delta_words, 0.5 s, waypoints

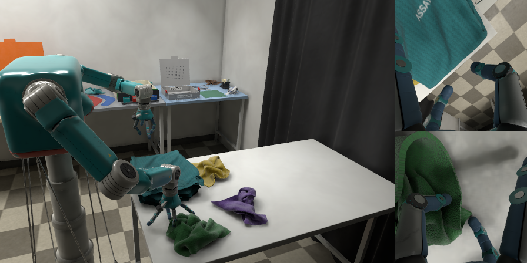R -84 803 960, 4 99 -10, -37 11 92, 37, tips 0 -27 121, 94 0 111, 0 24 121, -95 0 110. L -251 588 1375, 0 100 -1, -93 0 -36, 40, tips 0 27 123, 95 0 110, 0 -26 123, -94 0 111. Base. Camera 1615, 1 39 92, 100 -3 0

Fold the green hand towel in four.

R right 0 tipaway 0 close 14t500507500i492500506m500493500r507500506 L near 1 tipaway 0t500500500i502500498m500500500r497500497 B500500501
